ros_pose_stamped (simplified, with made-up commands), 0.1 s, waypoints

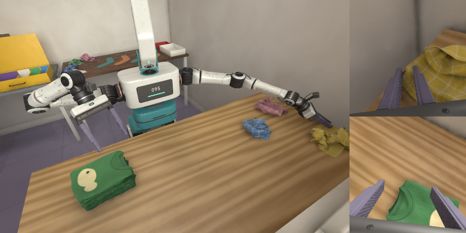R 420 -275 1010, 52 24 -82, 42 -91 0, 100. L 631 809 818, 59 61 -53, 72 -70 0, 23. Base. Camera 960 -233 1450, -75 31 -59, 42 91 -6
right_pose: {position: {x: 0.4203, y: -0.2753, z: 1.0099}, orientation: {x: -0.931, y: -0.206, z: -0.293, w: 0.064}}
right_gripper: {position: 0.1003}
left_pose: {position: {x: 0.6312, y: 0.8089, z: 0.8177}, orientation: {x: -0.805, y: -0.340, z: -0.448, w: 0.189}}
left_gripper: {position: 0.0225}
base: {forward: 0.0000, left: 0.0000, turn_left: 0.000}

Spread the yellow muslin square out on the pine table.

right_pose: {position: {x: 0.4204, y: -0.2751, z: 1.0099}, orientation: {x: -0.931, y: -0.206, z: -0.293, w: 0.064}}
left_pose: {position: {x: 0.6312, y: 0.8090, z: 0.8166}, orientation: {x: -0.809, y: -0.339, z: -0.444, w: 0.185}}
left_gripper: {position: 0.0175}
base: {forward: 0.0000, left: 0.0001, turn_left: 0.000}
